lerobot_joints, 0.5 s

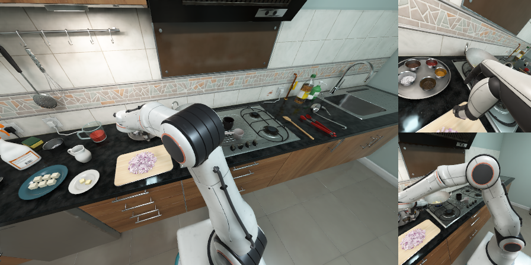R joints -32 23 95 -69 62 97, 698 232 113, 24 8 -97, 67 -74 10, 52, tips 21 16 177, 21 117 178, 9 62 105, -14 57 94, -30 55 85. Torso joints 524. Base. Head -16 42. Camera 22 134 679, 71 -21 -67, -28 -96 0
{"j1.pos": -31.9, "j2.pos": 22.9, "j3.pos": 95.1, "j4.pos": -69.4, "j5.pos": 61.6, "j6.pos": 97.0, "grip.pos": 38, "thumb_x.pos": 21.4, "thumb_y.pos": 15.7, "thumb_z.pos": 176.8, "index_x.pos": 21.5, "index_y.pos": 116.6, "index_z.pos": 177.9, "middle_x.pos": 8.9, "middle_y.pos": 61.9, "middle_z.pos": 105.3, "ring_x.pos": -13.9, "ring_y.pos": 57.3, "ring_z.pos": 93.8, "little_x.pos": -29.9, "little_y.pos": 55.2, "little_z.pos": 84.6, "t1.pos": 523.6, "forward.pos": 0.0, "left.pos": 0.0, "turn_left.pos": 0.0, "pan.pos": -16.2, "tilt.pos": 41.9}

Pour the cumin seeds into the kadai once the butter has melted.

{"j1.pos": -34.4, "j2.pos": 39.5, "j3.pos": 72.3, "j4.pos": -71.7, "j5.pos": 77.5, "j6.pos": 107.3, "grip.pos": 38, "thumb_x.pos": 21.5, "thumb_y.pos": 15.8, "thumb_z.pos": 176.8, "index_x.pos": 21.5, "index_y.pos": 117.0, "index_z.pos": 177.9, "middle_x.pos": 8.9, "middle_y.pos": 61.9, "middle_z.pos": 105.4, "ring_x.pos": -14.0, "ring_y.pos": 57.3, "ring_z.pos": 94.0, "little_x.pos": -29.4, "little_y.pos": 55.3, "little_z.pos": 84.6, "t1.pos": 523.5, "forward.pos": 0.0, "left.pos": 0.0, "turn_left.pos": 0.0, "pan.pos": -16.2, "tilt.pos": 41.9}
